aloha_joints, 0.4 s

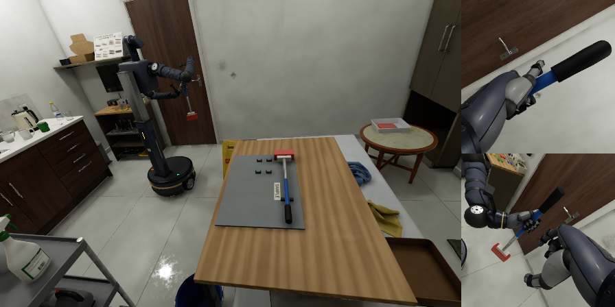R joints -39 73 52 131 108 -69 -29, 354 -310 1175, 6 9 -99, 55 83 10, 41, tips 15 8 124, 15 85 125, 7 43 74, -10 40 66, -21 39 60. L joints 29 -5 -85 84 104 77 8, 461 -195 1114, 66 -70 26, -72 -69 -6, 0, tips 65 -97 78, 22 -39 60, 5 -39 53, -12 -38 48, -28 -38 58. Torso joints 838. Base. Camera -1401 -1752 1583, 73 46 -51, 45 -88 -14
[0.498, -0.089, -1.484, 1.468, 1.813, 1.338, 0.147, 0.00, 0.065, -0.097, 0.078, 0.022, -0.039, 0.060, 0.005, -0.039, 0.053, -0.012, -0.038, 0.048, -0.028, -0.038, 0.058, -0.689, 1.278, 0.910, 2.286, 1.880, -1.203, -0.506, 0.43, 0.015, 0.008, 0.124, 0.015, 0.085, 0.125, 0.007, 0.043, 0.074, -0.010, 0.040, 0.066, -0.021, 0.039, 0.060, 0.838, 0.000, 0.000, 0.000]

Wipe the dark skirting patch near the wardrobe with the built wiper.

[0.497, -0.092, -1.485, 1.468, 1.814, 1.338, 0.142, 0.00, 0.064, -0.096, 0.080, 0.022, -0.041, 0.058, 0.005, -0.044, 0.053, -0.013, -0.041, 0.046, -0.028, -0.040, 0.056, -0.689, 1.274, 0.913, 2.284, 1.882, -1.208, -0.510, 0.44, 0.015, 0.008, 0.124, 0.015, 0.085, 0.125, 0.007, 0.044, 0.073, -0.010, 0.041, 0.066, -0.021, 0.039, 0.059, 0.838, 0.110, -0.007, -0.130]
